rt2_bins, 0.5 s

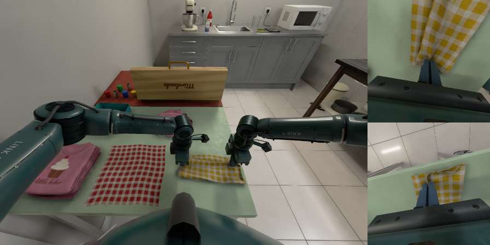R 430 -204 822, -1 0 -100, -100 1 1, 2. L 434 5 820, 0 0 -100, -100 2 0, 2. Base. Head 0 43. Camera 112 0 1349, 73 0 -68, 0 -100 0

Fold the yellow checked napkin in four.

0 121 125 150 128 128 128 243 120 130 150 128 128 128 244 128 128 128 128 128
